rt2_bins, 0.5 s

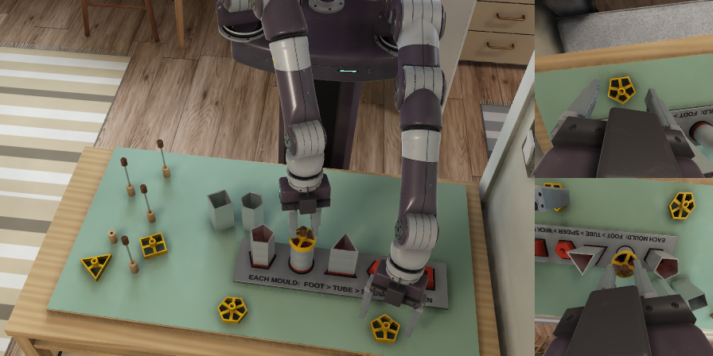R 553 16 1000, 20 5 -98, 26 -97 0, 34. L 687 200 914, 31 -10 -95, -28 -96 0, 84. Base. Camera 1287 50 2018, -64 -10 -76, -15 99 0

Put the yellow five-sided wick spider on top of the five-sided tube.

0 128 128 134 128 128 128 162 128 128 103 128 127 128 137 128 128 128
